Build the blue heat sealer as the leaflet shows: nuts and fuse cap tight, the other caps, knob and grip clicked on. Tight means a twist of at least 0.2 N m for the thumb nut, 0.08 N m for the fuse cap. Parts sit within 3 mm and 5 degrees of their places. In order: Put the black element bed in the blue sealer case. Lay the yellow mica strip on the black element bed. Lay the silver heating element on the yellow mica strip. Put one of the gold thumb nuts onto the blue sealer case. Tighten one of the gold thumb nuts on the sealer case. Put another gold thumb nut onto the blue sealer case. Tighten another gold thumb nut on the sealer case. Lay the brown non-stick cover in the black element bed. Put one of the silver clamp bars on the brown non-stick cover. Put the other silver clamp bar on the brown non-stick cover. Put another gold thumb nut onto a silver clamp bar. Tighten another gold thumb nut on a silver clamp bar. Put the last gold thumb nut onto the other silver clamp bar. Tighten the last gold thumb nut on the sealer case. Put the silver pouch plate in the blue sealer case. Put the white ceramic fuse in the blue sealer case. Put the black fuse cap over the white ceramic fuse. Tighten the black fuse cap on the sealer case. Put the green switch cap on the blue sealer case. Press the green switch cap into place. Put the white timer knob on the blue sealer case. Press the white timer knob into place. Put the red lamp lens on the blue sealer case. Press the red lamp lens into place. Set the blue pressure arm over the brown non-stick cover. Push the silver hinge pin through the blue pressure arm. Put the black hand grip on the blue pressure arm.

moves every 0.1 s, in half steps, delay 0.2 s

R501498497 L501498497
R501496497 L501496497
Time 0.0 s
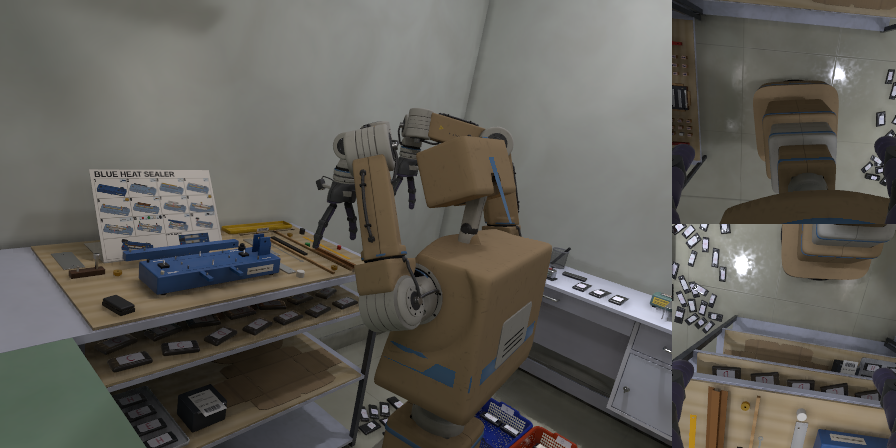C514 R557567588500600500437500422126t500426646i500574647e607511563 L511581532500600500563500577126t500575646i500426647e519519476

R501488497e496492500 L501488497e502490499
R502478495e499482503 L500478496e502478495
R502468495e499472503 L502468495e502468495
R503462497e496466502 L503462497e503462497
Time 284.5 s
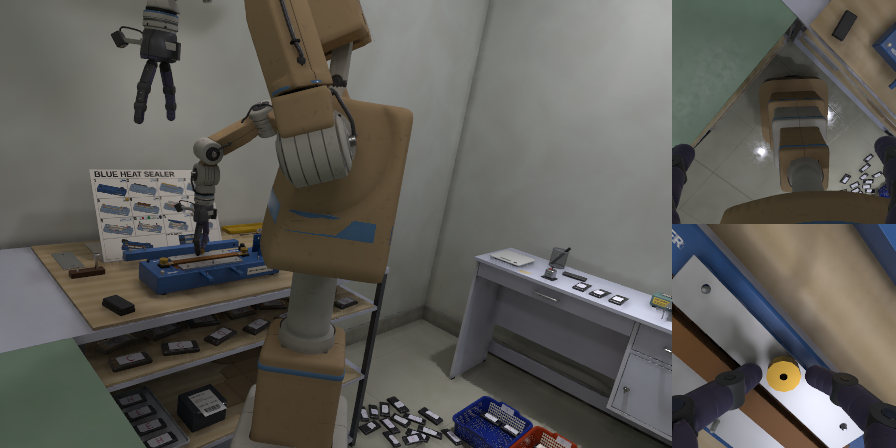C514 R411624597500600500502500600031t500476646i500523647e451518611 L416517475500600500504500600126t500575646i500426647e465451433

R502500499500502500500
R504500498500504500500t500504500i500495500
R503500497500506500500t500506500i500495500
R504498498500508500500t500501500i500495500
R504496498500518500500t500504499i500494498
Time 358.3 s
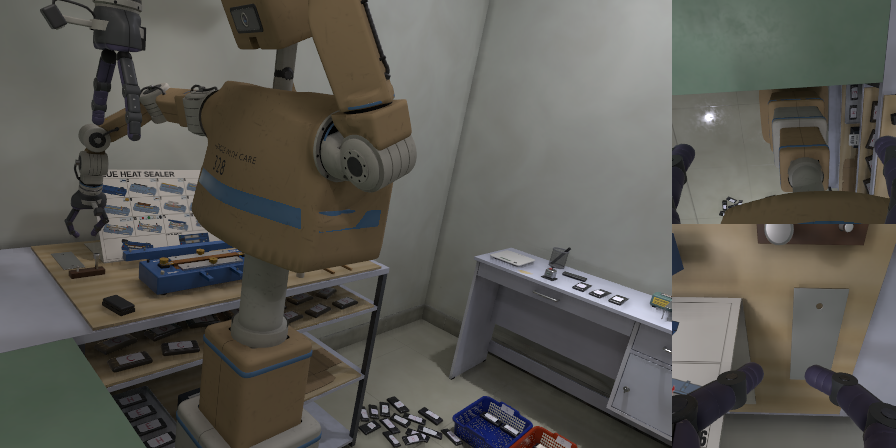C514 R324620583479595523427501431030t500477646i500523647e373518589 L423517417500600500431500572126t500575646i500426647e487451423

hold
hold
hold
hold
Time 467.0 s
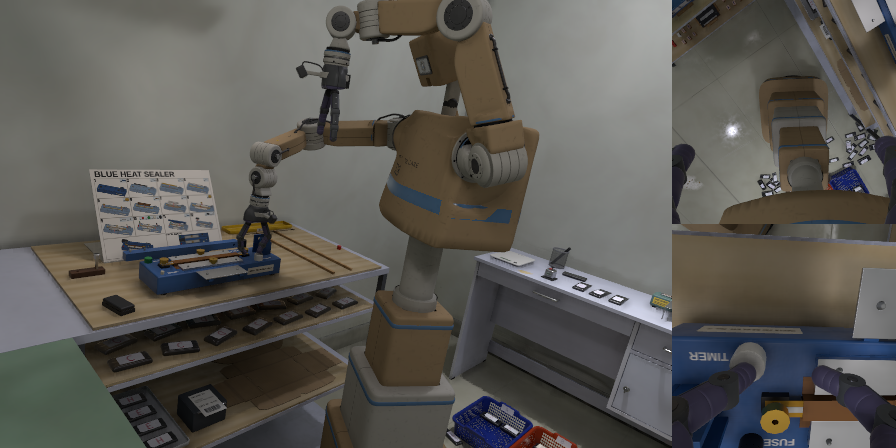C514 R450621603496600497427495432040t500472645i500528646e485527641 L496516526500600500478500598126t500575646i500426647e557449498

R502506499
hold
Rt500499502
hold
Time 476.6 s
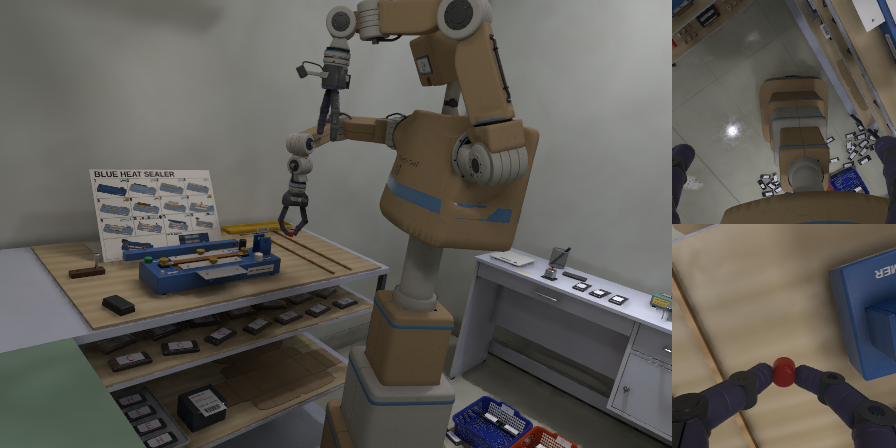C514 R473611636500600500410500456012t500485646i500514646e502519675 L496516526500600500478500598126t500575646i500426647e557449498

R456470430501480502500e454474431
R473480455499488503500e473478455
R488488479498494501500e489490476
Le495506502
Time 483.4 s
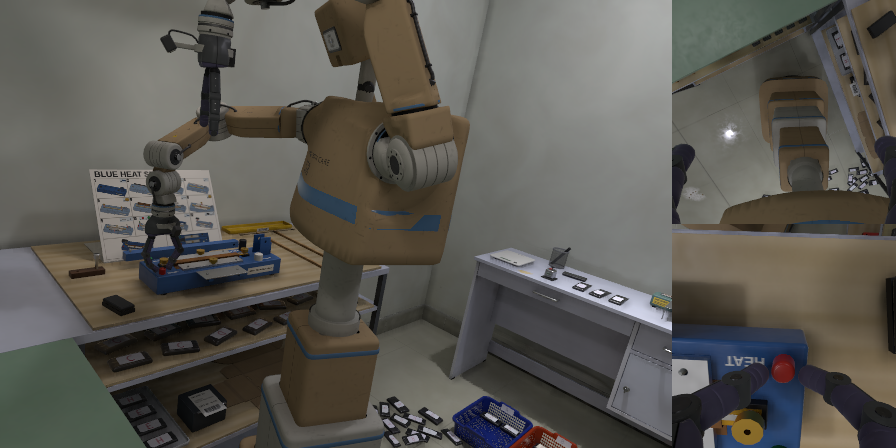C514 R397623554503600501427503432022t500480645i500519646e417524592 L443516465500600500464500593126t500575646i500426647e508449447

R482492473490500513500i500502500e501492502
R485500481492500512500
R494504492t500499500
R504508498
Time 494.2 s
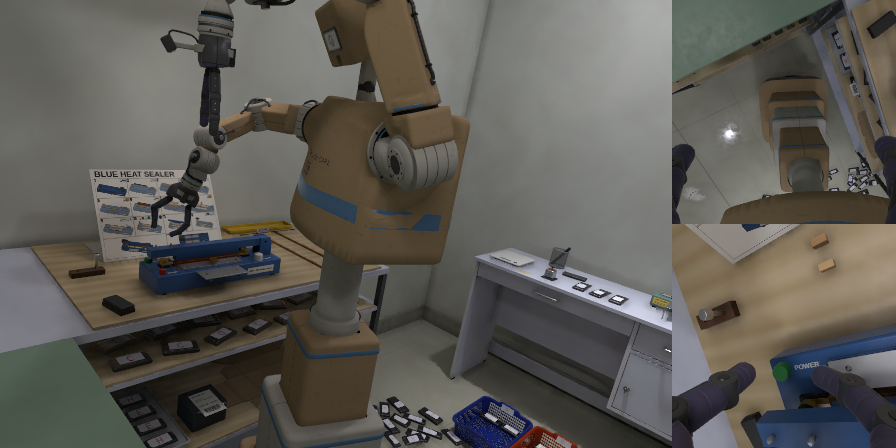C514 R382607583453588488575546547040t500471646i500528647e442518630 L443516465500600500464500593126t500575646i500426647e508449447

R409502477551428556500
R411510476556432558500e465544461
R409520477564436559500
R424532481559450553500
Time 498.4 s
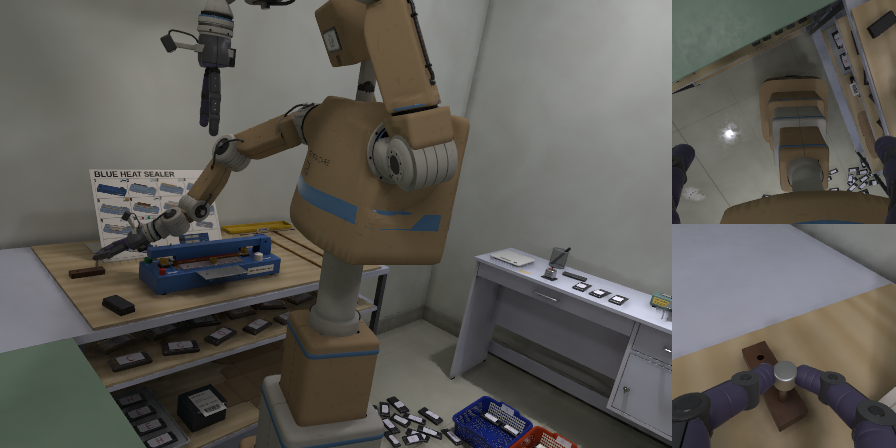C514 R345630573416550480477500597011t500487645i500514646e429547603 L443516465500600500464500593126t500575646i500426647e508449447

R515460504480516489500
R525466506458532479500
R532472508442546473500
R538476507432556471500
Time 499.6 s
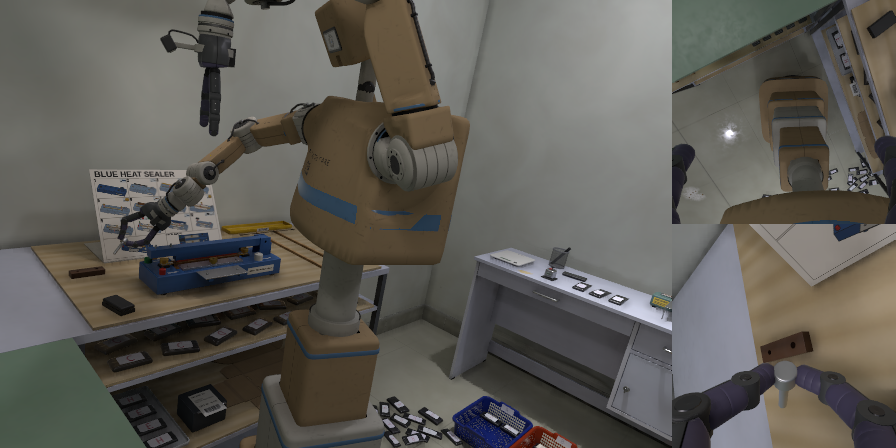C514 R364617578431572495571569512011t500487645i500514646e437533623 L443516465500600500464500593126t500575646i500426647e508449447

R539482509447580484500
R540482511450582485500
R540482511450586487500
R539482509454586490500
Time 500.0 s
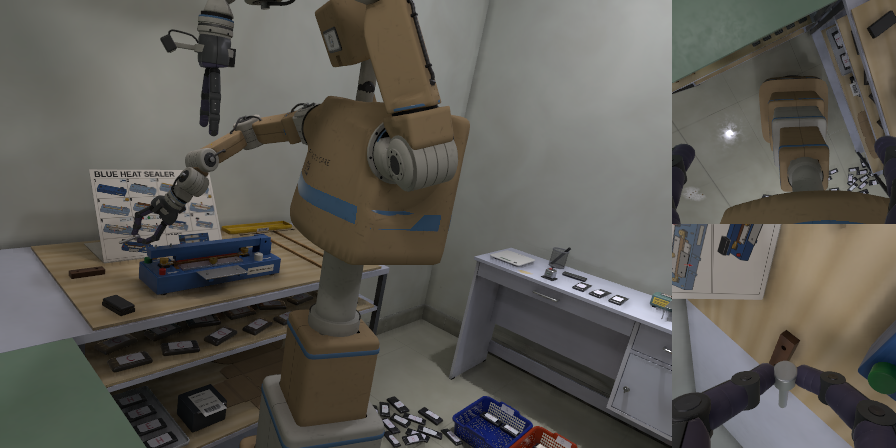C514 R372613581439579503565552445011t500487645i500514646e438531624 L443516465500600500464500593126t500575646i500426647e508449447

R539482509457588491500
R539482509457590493500
R539484509461590496500e479498478
R538484507463590497500e476490476
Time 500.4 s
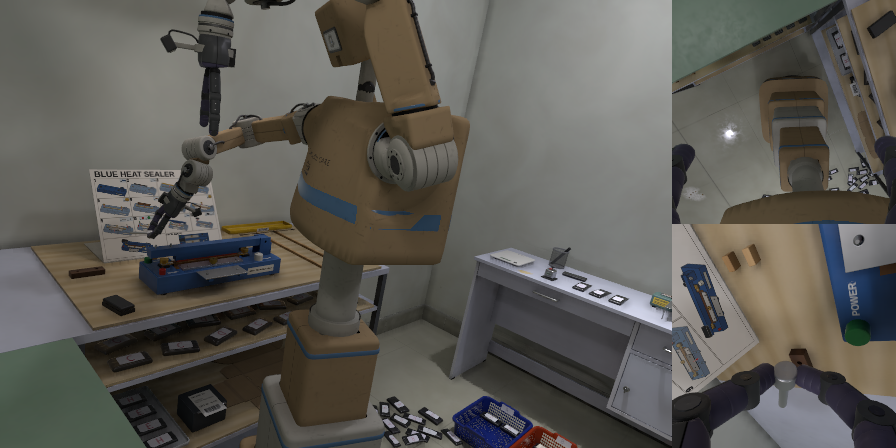C514 R380610583449585511517523404011t500487645i500514646e437531623 L443516465500600500464500593126t500575646i500426647e508449447

R534484507472578497500e474482476
R528488505479560498500e478476479
R517492503489536500500
hold
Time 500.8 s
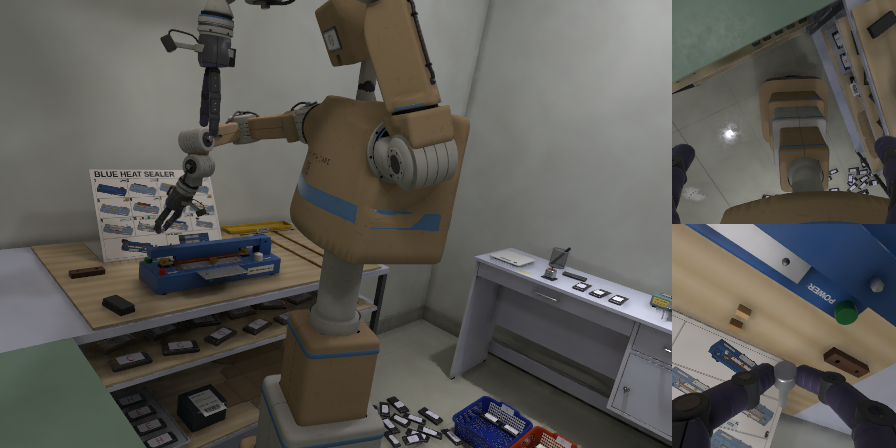C514 R387607585458589518463501407011t500487645i500514646e432527619 L443516465500600500464500593126t500575646i500426647e507449447

hold
hold
hold
hold
R505498496
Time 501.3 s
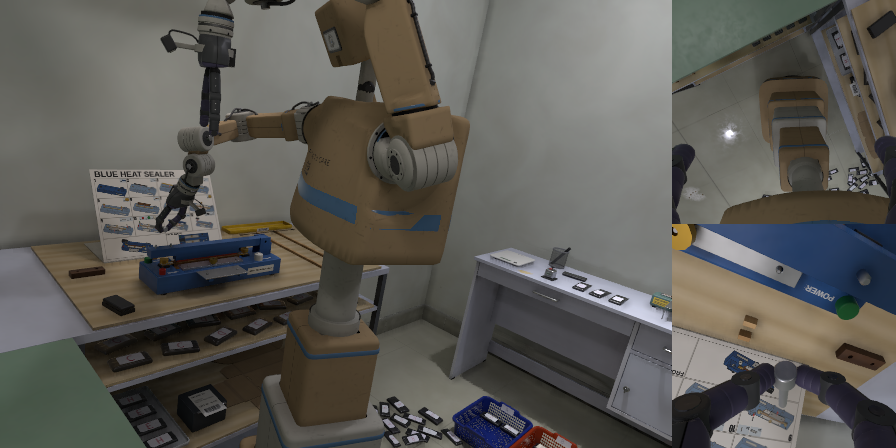C514 R387607586459589519458500409011t500487645i500514646e432527619 L443516465500600500464500593126t500575646i500426647e508449447

hold
hold
hold
B497502496
B489508485
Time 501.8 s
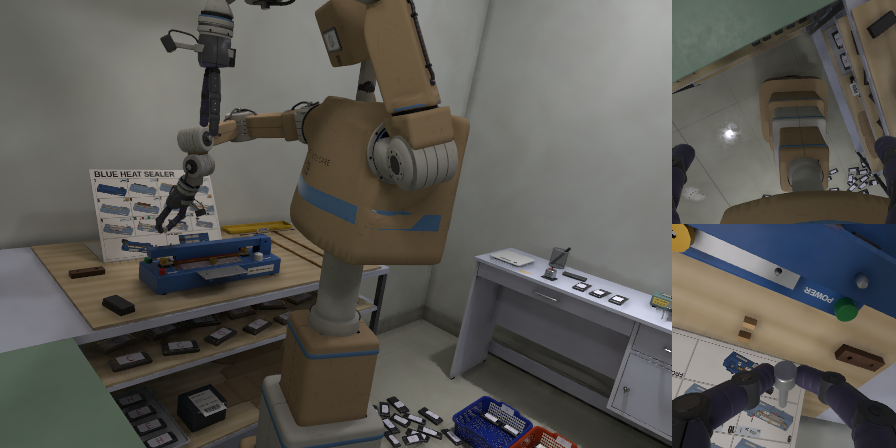C514 R387608585459589519458500409011t500487645i500514646e432527618 L443516465500600500464500593126t500575646i500426647e508449447

B479517470
B469525456
B461531445
B455536437
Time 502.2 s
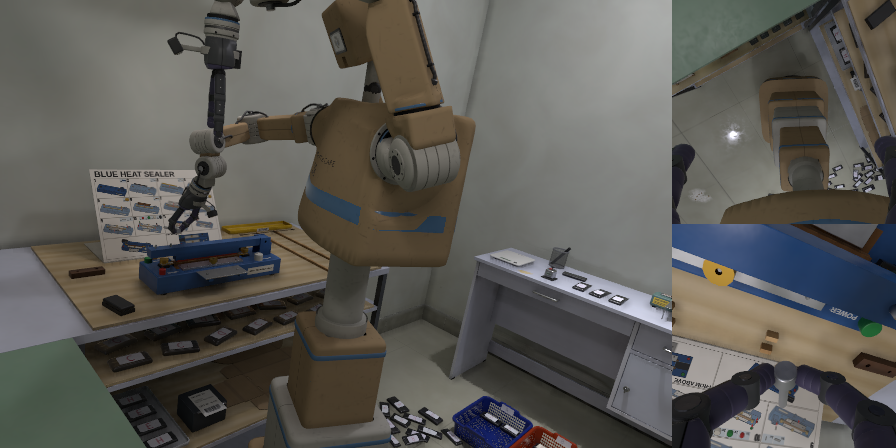C514 R404608593461589522451500413011t500487645i500514646e451527622 L449516468500600500472500596126t500575646i500426647e514448444

B453539433
B454538435
B458534440
B464529448
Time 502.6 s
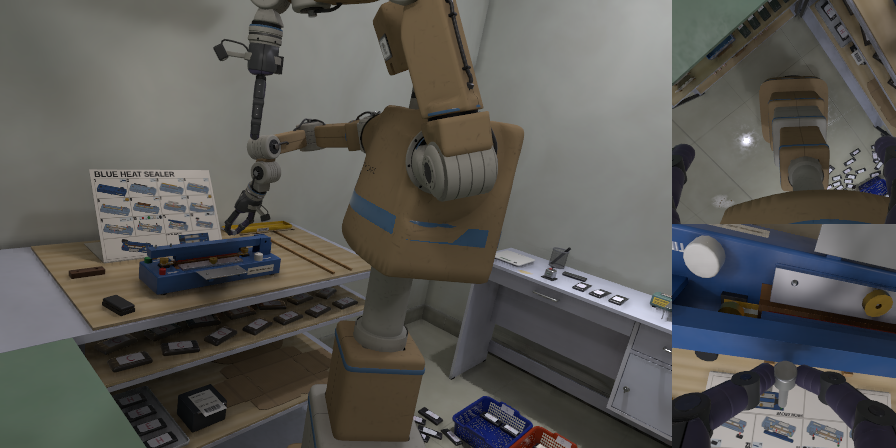C514 R445607604465589529436500424011t500487645i500514646e496527623 L467516473500600500490500600126t500575646i500426647e524449438

B474521463
B483513478
hold
hold
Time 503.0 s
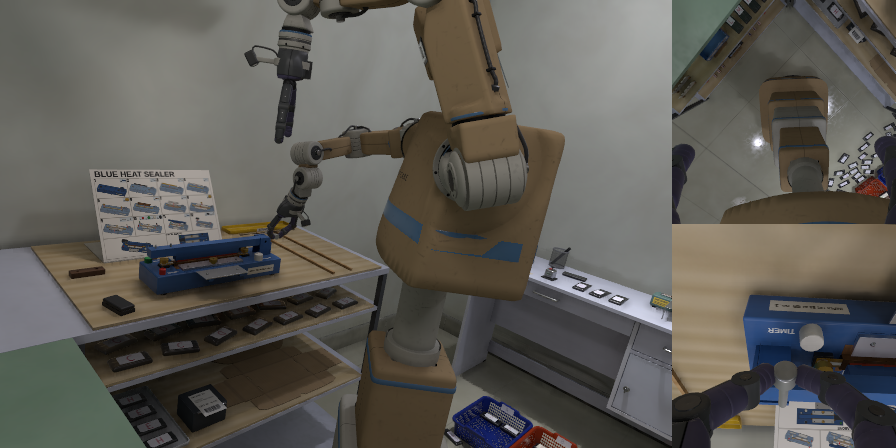C514 R471607606469589533427500432011t500487645i500514646e524527620 L478516474500600500502500600126t500575646i500426647e529449433

hold
hold
hold
hold
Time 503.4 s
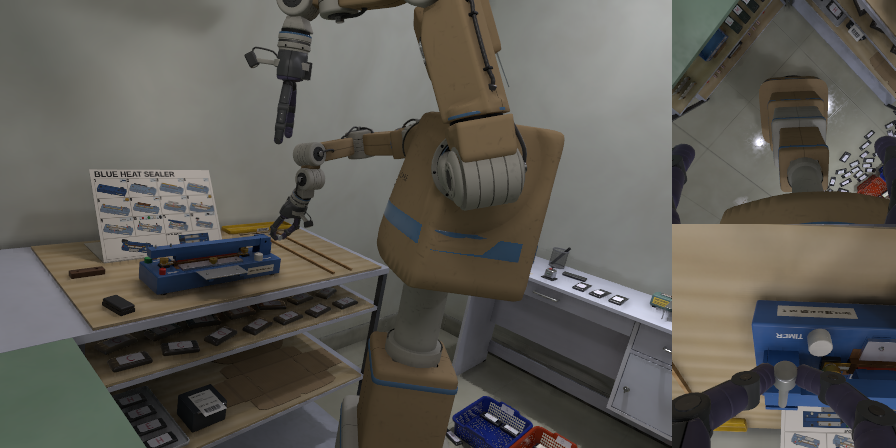C514 R471608607469589533427500432011t500487645i500514646e525527620 L477516475500600500502500600126t500575646i500426647e530449433

hold
hold
R501508497
R502520499
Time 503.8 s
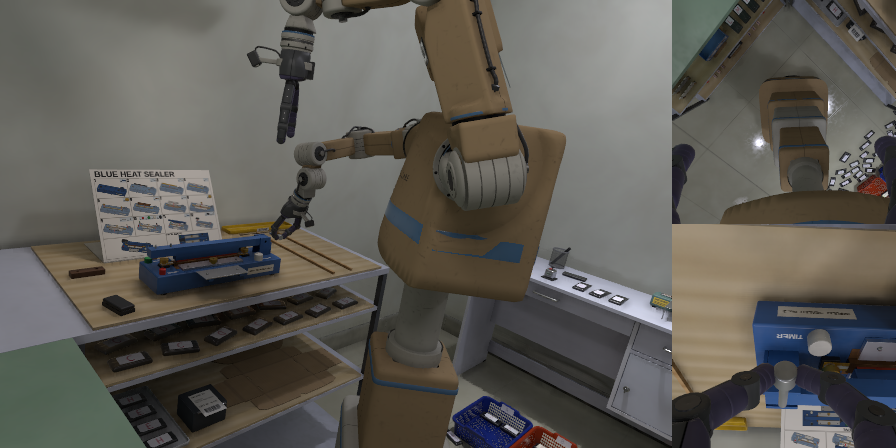C514 R471607607469589533427500432011t500487645i500514646e525527620 L477516474500600500502500600126t500575646i500426647e530449433

R502530499e496506495
R502534499e494502496
R501528497e496508495
R501520497
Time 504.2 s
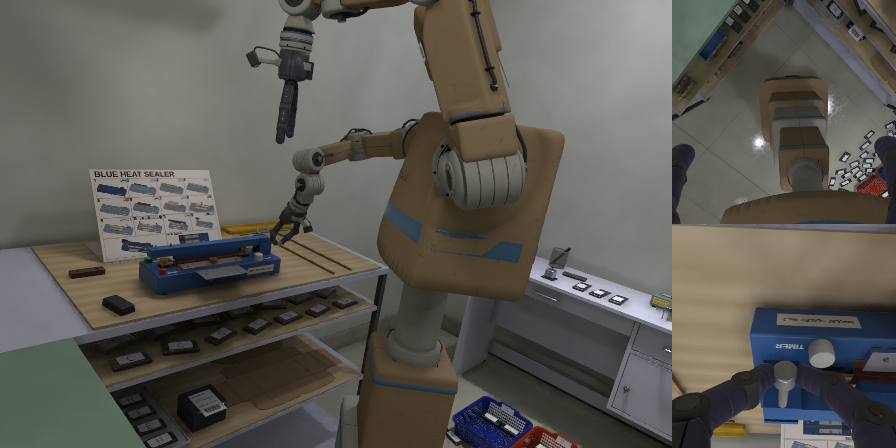C514 R471614607469589533427500432011t500487645i500514646e524528620 L477516474500600500502500600126t500575646i500426647e530449433

R501510497500500500500
hold
hold
hold
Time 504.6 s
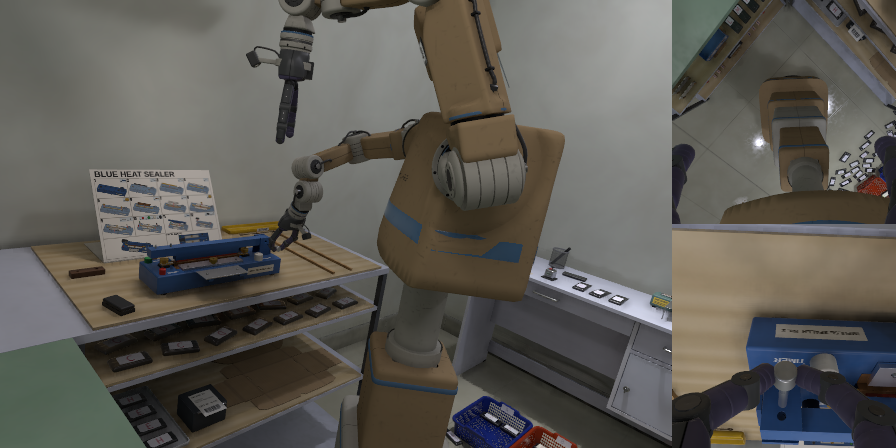C514 R471617607469589533427500432011t500487645i500514646e524530619 L477516474500600500502500600126t500575646i500426647e530449433

hold
hold
R504494498
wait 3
R500496500503500503500
R498496501504500505500
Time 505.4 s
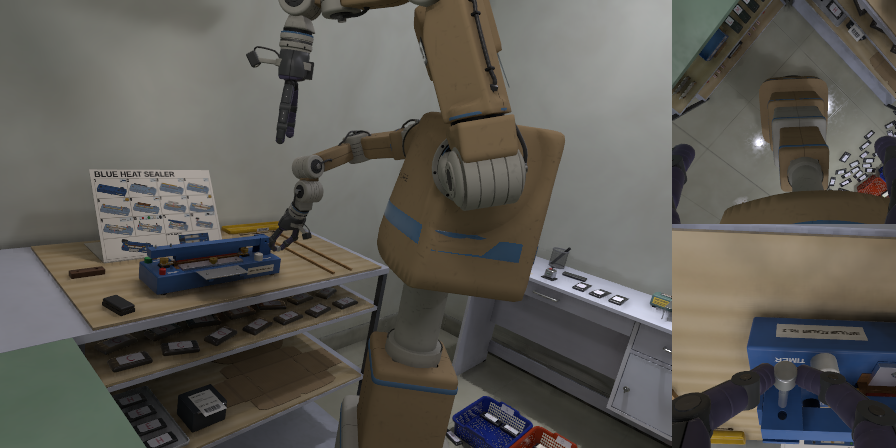C514 R471617607469589533427500432011t500487645i500514646e524530619 L477516474500600500502500600126t500575646i500426647e530449433

R498496501505498506500
R497496503507498506500
R496496506t500524488i500463477
R494496507501500502500
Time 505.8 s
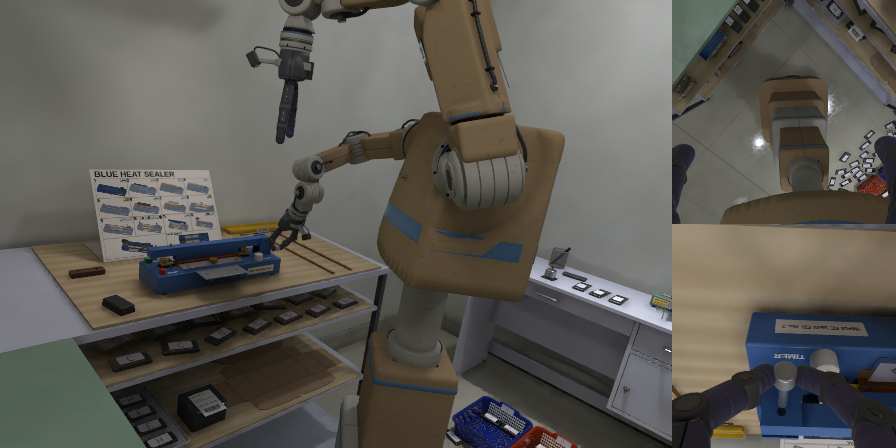C514 R470617608466587536427500431011t500487645i500514646e524530619 L477516474500600500502500600126t500575646i500426647e530449433

R492496508
R491496509
R491494509
R491494510
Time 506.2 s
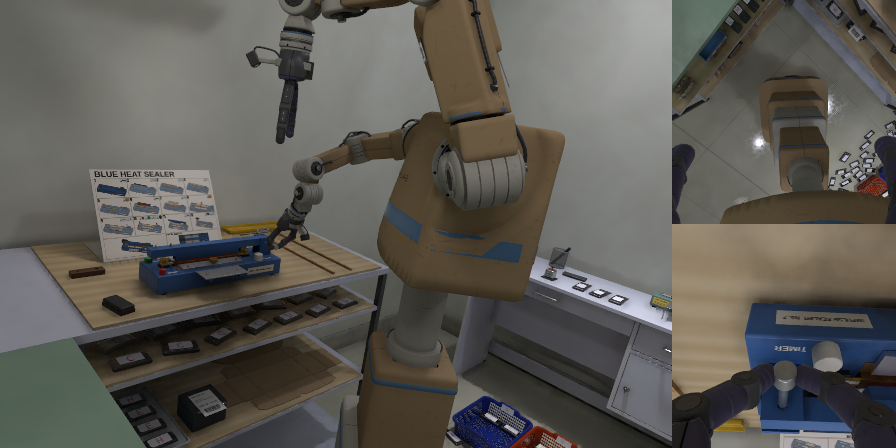C514 R468617610465586537427500431011t500487645i500514646e524530620 L477516474500600500502500600126t500575646i500426647e530449433

R496496506
hold
hold
R500496500
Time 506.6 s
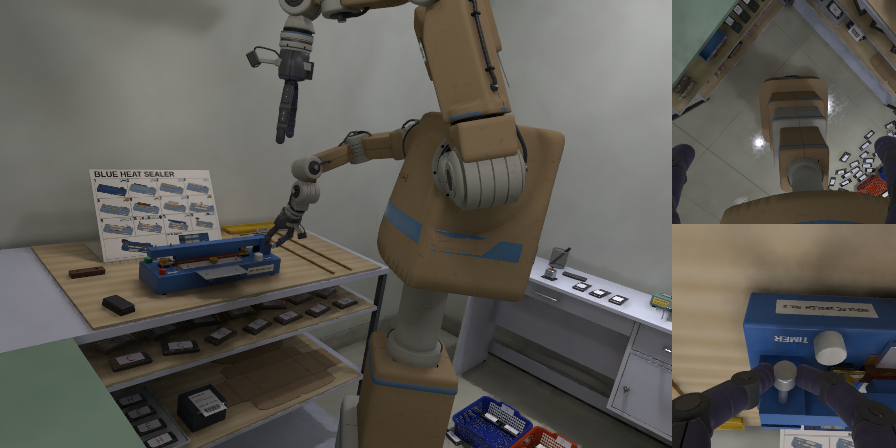C514 R466617612465586537427500431011t500487645i500514646e525530620 L477516474500600500502500600126t500575646i500426647e530449433

R497496503
R495496504
R495496504
R495496504
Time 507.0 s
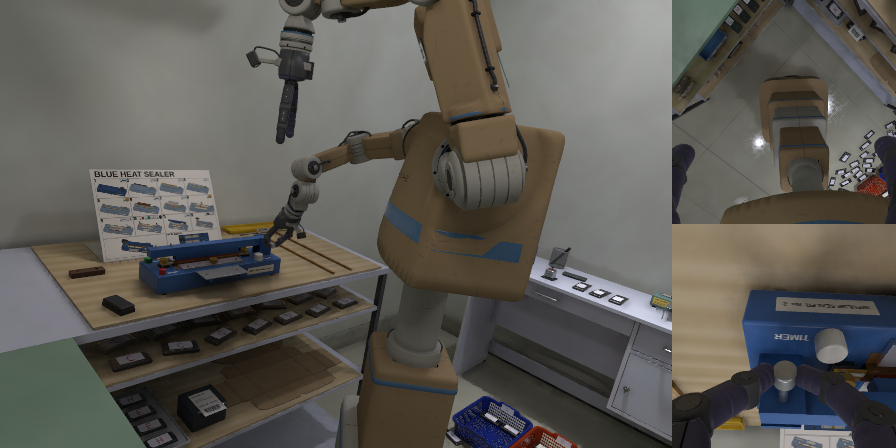C514 R465617613465586537427500431011t500487645i500514646e525530620 L477516474500600500502500600126t500575646i500426647e530449433

R495496504
R495494504
R495494504
R495496504
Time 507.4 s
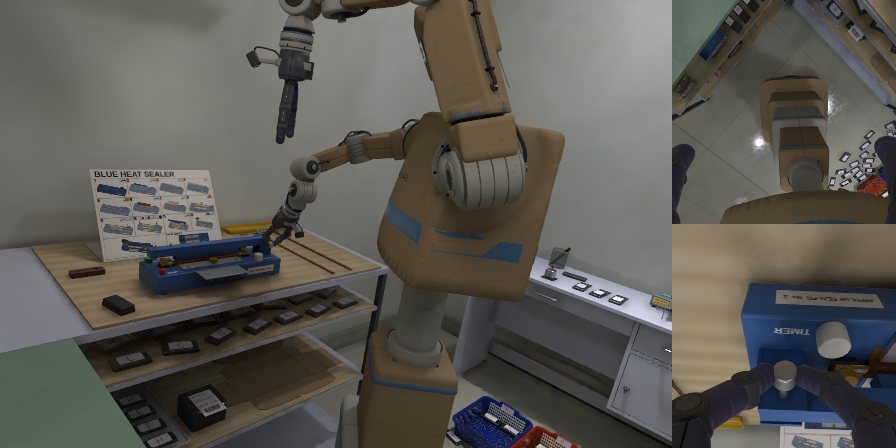C514 R464617614465586537427500431011t500487645i500514646e525530620 L477516474500600500502500600126t500575646i500426647e530449433

R496496506
R495496504
R495496504
R495496504
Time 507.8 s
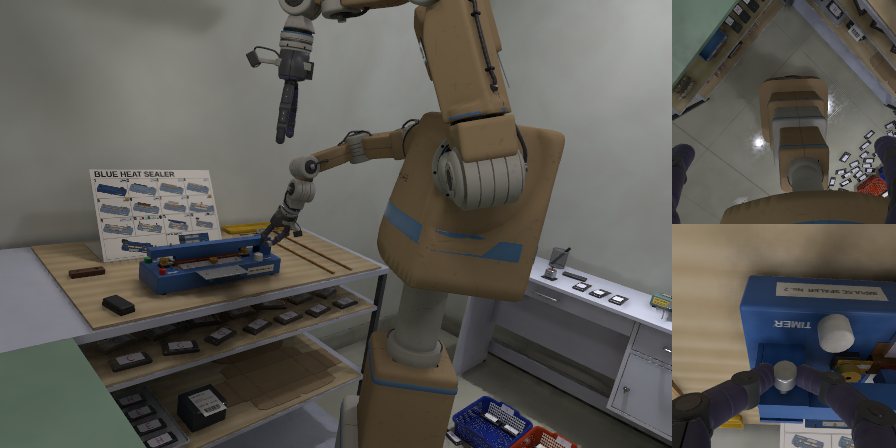C514 R462617616465586537427500431011t500487645i500514646e525530620 L477516474500600500502500600126t500575646i500426647e530449433

R495496504
R495496504
R497496503
R499496503
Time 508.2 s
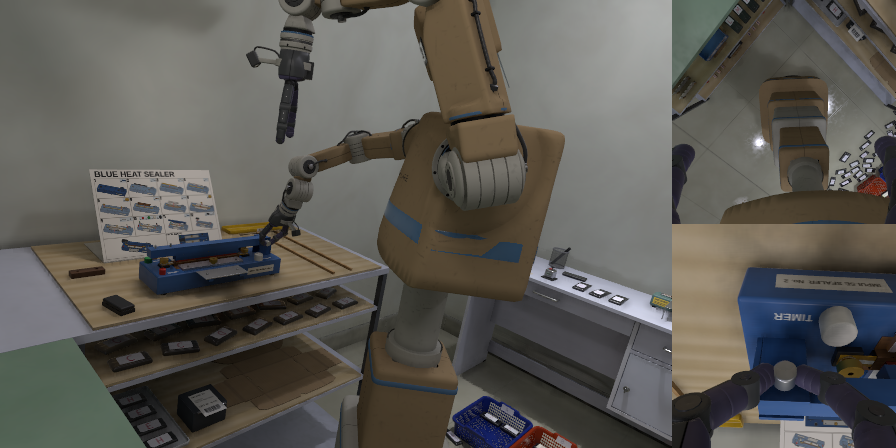C514 R461617617465586537427500431011t500487645i500514646e525530620 L477516474500600500502500600126t500575646i500426647e530449433

hold
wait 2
R498496501
R497496503
hold
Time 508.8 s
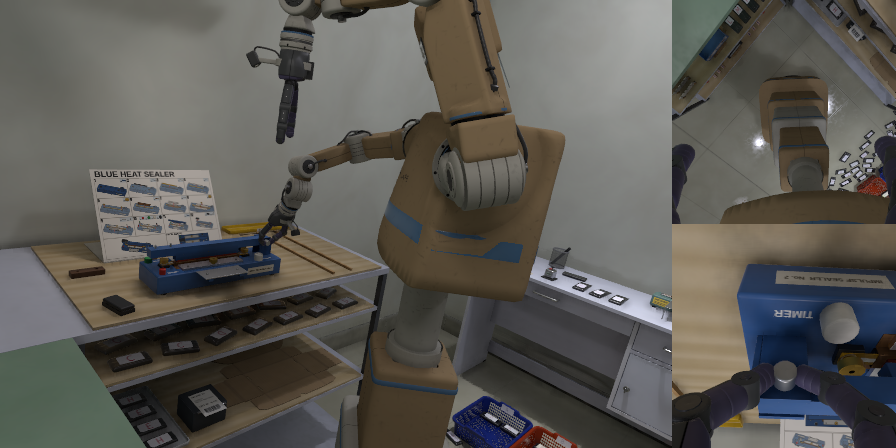C514 R461617618465586537427500431011t500487645i500514646e525530620 L477516474500600500502500600126t500575646i500426647e530449433

hold
hold
R498496501t500513495i500479491
R501492497t500499500i500499500
R502470495500500500500t500498500i500502500
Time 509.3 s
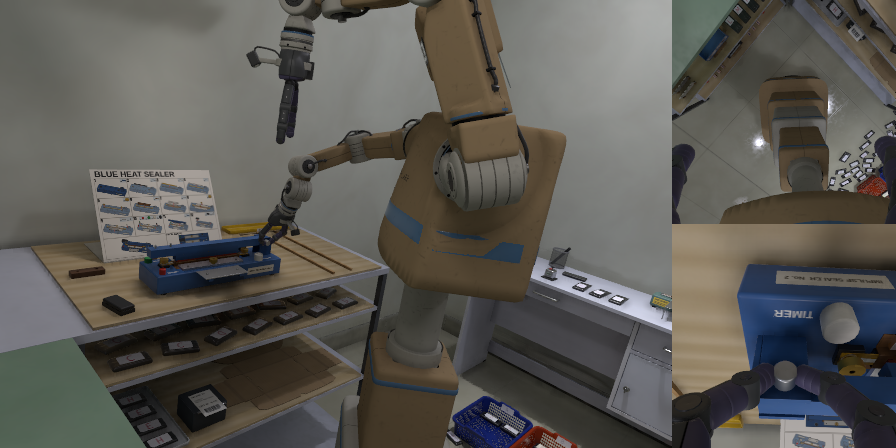C514 R461617618466587536427500431011t500487645i500514646e524530620 L477516474500600500502500600126t500575646i500426647e530449433

R503448488497502497500t500496500i500504500
R509458457484506489500t500492500i500508500
R517480425474508481500t500492500
R519496410469510474500e453488473
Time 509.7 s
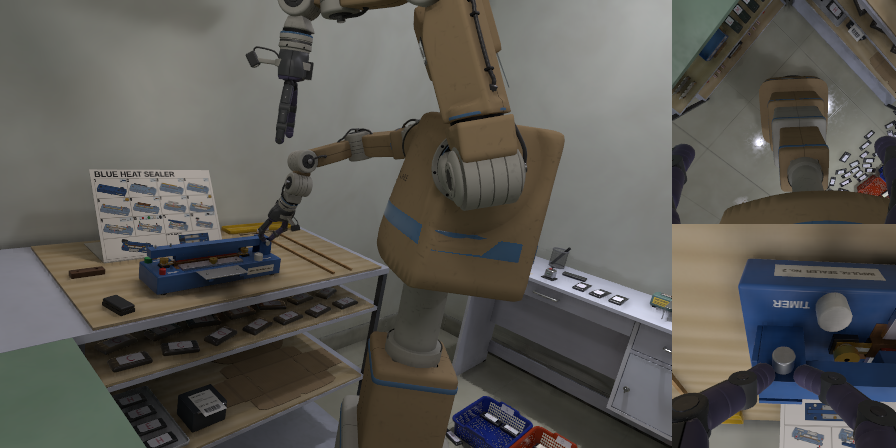C514 R461611616467588535426499432017t500483646i500517646e523527620 L477516474500600500502500600126t500575646i500426647e530449433

R519504410468512473500t500498500e449476470
R520512408467514471500e450478466
R520522412468512473500e453490464
R516536432475508478500
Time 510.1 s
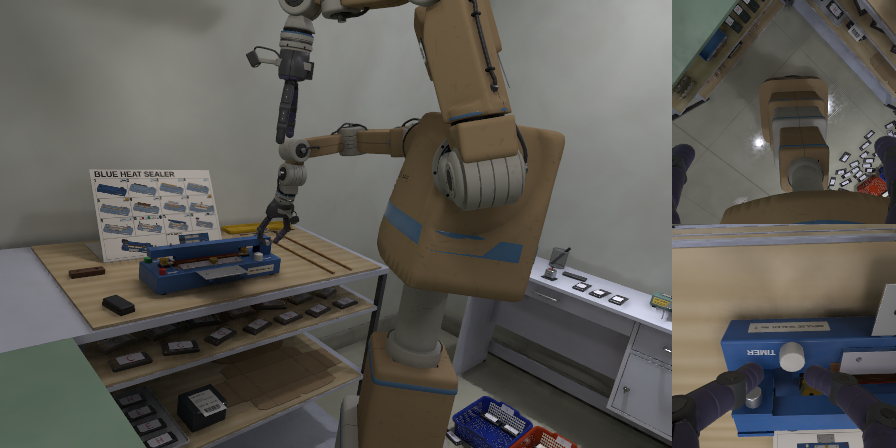C514 R465612597485598515421498438029t500477646i500523647e514524614 L477516474500600500502500600126t500575646i500426647e530449433

R511544456483506486500
R508528479492504492500
R504510489
hold
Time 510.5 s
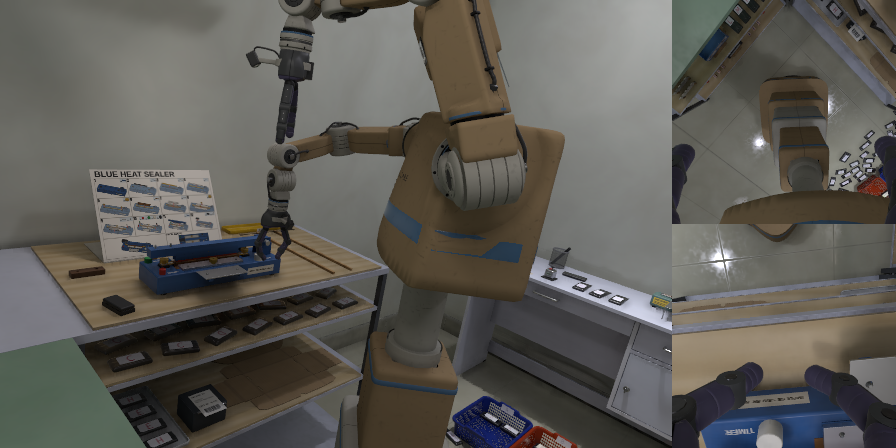C514 R468620585500600501417500444030t500477646i500523647e509527609 L477516474500600500502500600126t500575646i500426647e530449433

hold
R504496498
B503501503
B509501509
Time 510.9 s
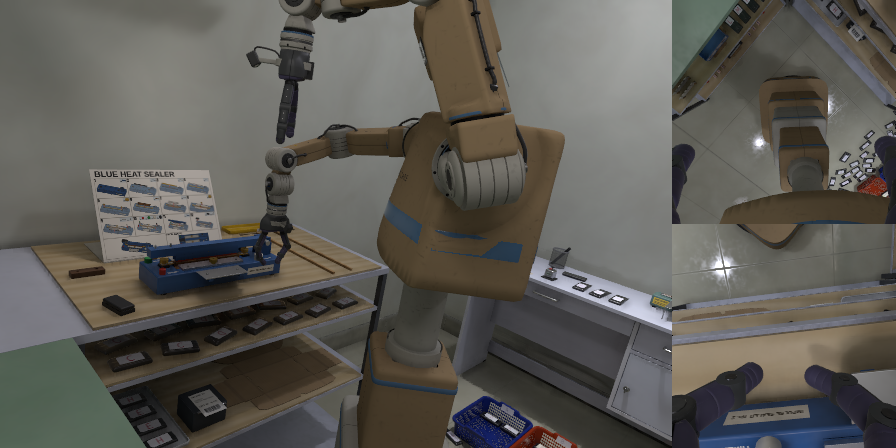C514 R468621585500600500417500444030t500477646i500523647e509527608 L477516474500600500502500600126t500575646i500426647e530449433

B515502515
B522503521
B528504526
B532504531
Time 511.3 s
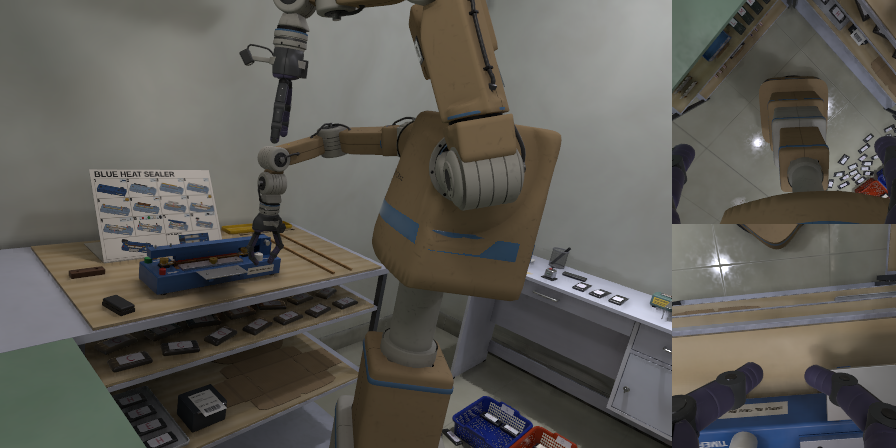C514 R458621580500600500420500440030t500477646i500523647e497527605 L472516470500600500498500600126t500575646i500426647e525449431

B536505535
B539506538
B542506540
B544506541
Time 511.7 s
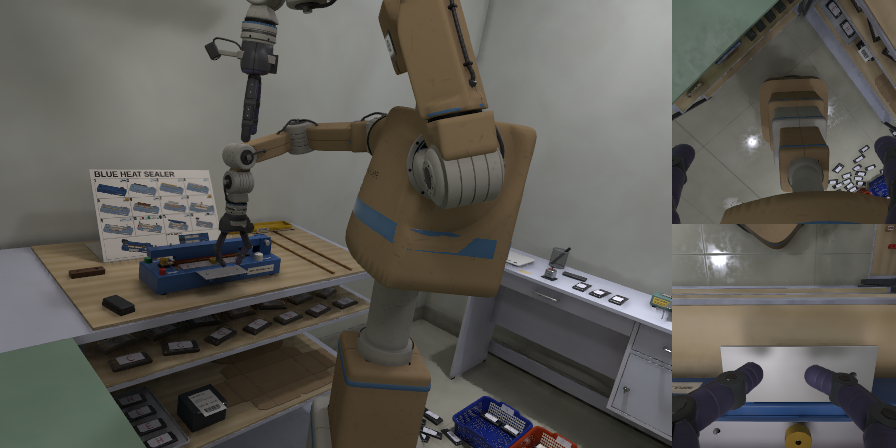C514 R434621567500600500426500433030t500477646i500523647e471527596 L459516459500600500488500599126t500575646i500426647e517449425

B544506542
B542506541
L508496499 B540506539
B537506535
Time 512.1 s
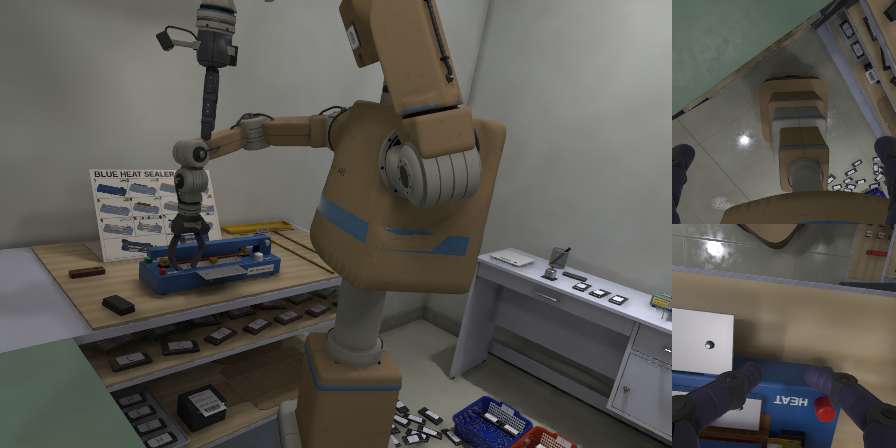C514 R406621548500600500435500424030t500477646i500523647e440527581 L444516444500600500476500597126t500575646i500426647e506449417

B533505531
B527504526
B522503521
B516502515
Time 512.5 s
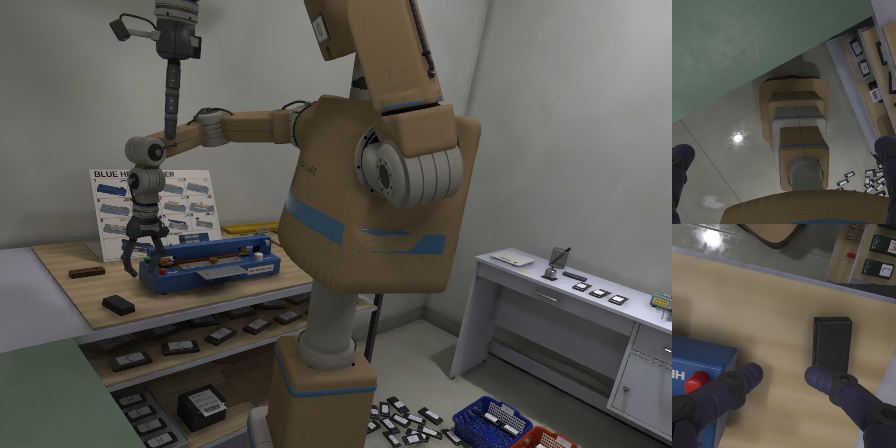C514 R388621531500600500442500418030t500477646i500523647e418527568 L435516430500600500467500594126t500575646i500426647e500449410

B509501509
hold
hold
hold
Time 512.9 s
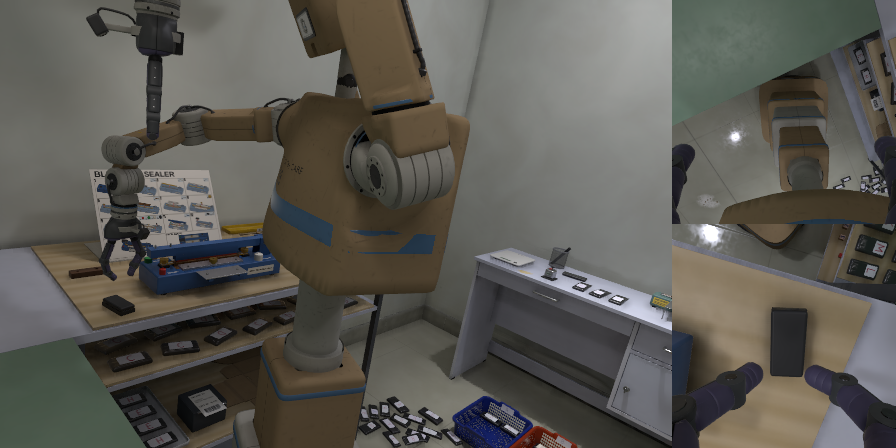C514 R382621525500600500445500417030t500477646i500523647e411527563 L433516426500600500464500593126t500575646i500426647e498449408

hold
hold
R499512498t500490500i500510500
R499526498t500487500i500513500
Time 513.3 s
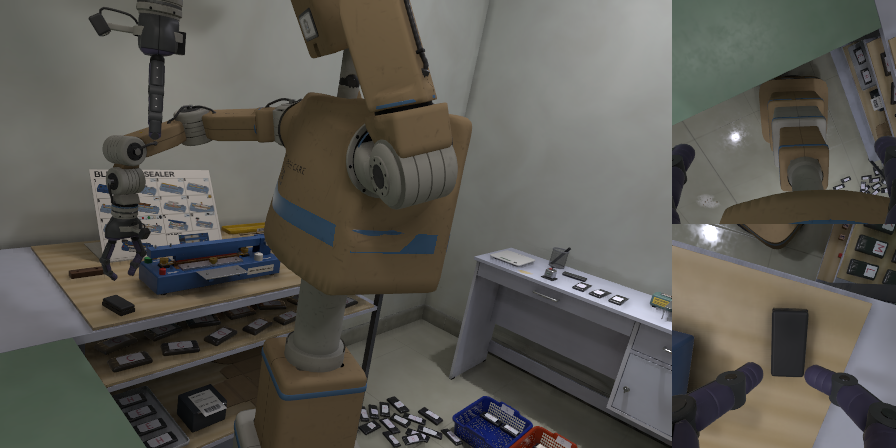C514 R382621525500600500445500417030t500477646i500523647e411527563 L433516426500600500464500593126t500575646i500426647e497449408

R499532498
R499530498
R499530498
R499532498
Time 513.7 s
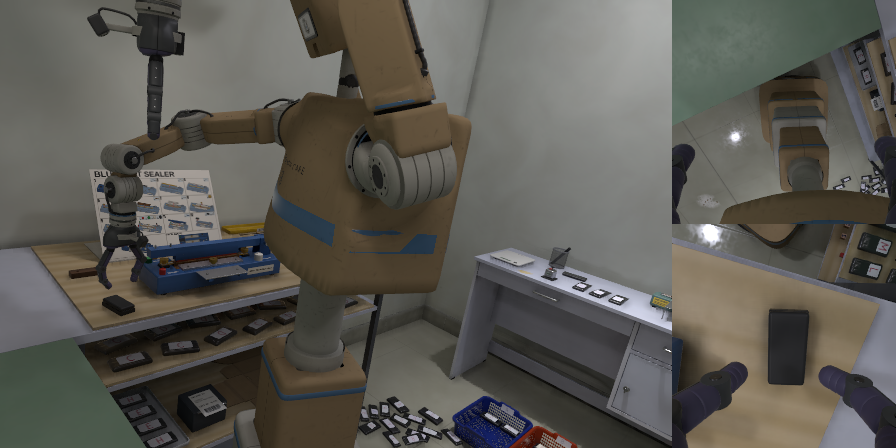C514 R381627525500600500445500417054t500464646i500535647e411530560 L433516426500600500464500593126t500575646i500426647e497449408

R498532496
R499530498
R501530497
R502528499
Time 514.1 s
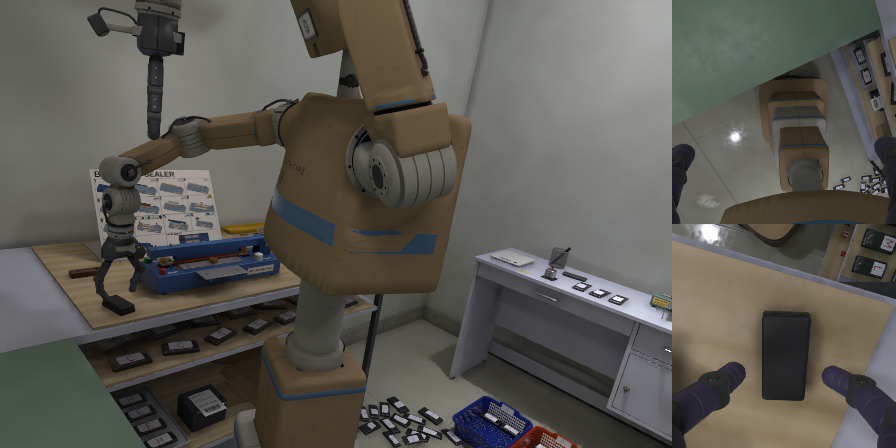C514 R380635525500600500445501417055t500464646i500536647e411535557 L433516426500600500464500593126t500575646i500426647e497449408

R502520499
R504512498
hold
R504498498500498500500
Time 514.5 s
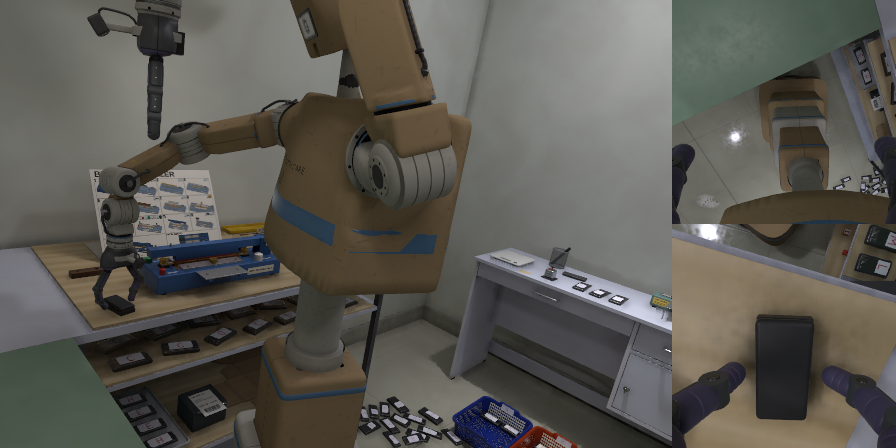C514 R380640525500600500445500417055t500464646i500536647e411538555 L433516426500600500464500593126t500575646i500426647e497449408

R502496499
hold
Rt500505500i500495500
hold
R504494500i500495500
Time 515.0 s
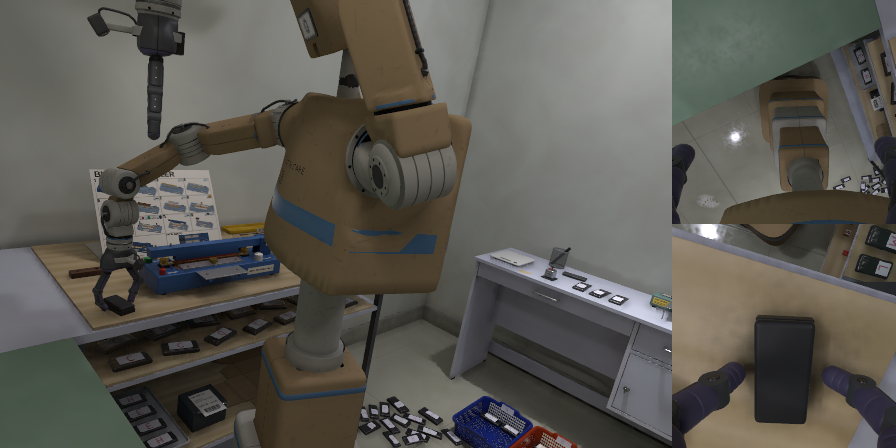C514 R380640525500600500445500416055t500464646i500536647e411538555 L433516426500600500464500593126t500575646i500426647e497449408

Rt500505500i500495500
Ri500495500
Rt500505500i500495500
Rt500505500i500495500
